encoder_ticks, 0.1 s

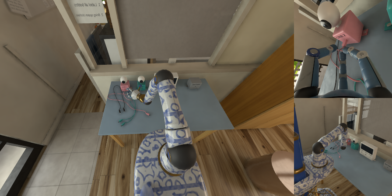R joints -3 64 12 105 146 57 -10, 643 265 68, 70 65 -29, -12 -29 -95, 12, tips 0 -26 146, 8 4 147, -7 4 147. Torso joints 491. Base. Camera 14 144 786, 60 -5 -80, -9 -100 0
2009,2778,2188,3241,3707,2701,1930,12,0,-26,146,8,4,147,-7,4,147,491,0,0,2048

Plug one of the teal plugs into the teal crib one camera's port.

1971,2705,2138,3311,3677,2674,1836,12,0,-26,146,7,4,146,-6,4,147,491,0,0,2048
